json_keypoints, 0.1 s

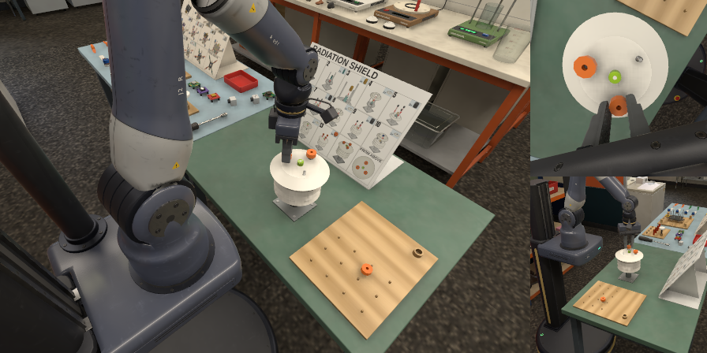R 392 33 179, 0 -1 -100, -77 -64 0, 23. Base. Camera 11 -330 644, 45 52 -72, 77 -64 2
{"arm": {"points": [391.4, 33.8, 299.5, 408.4, 46.8, 179.5, 375.5, 19.5, 179.5]}, "base": [0.0, 0.0, 0.000]}

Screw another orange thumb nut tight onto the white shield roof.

{"arm": {"points": [392.2, 34.4, 300.1, 408.7, 36.9, 180.1, 375.7, 30.1, 180.1]}, "base": [0.0, -0.1, 0.000]}
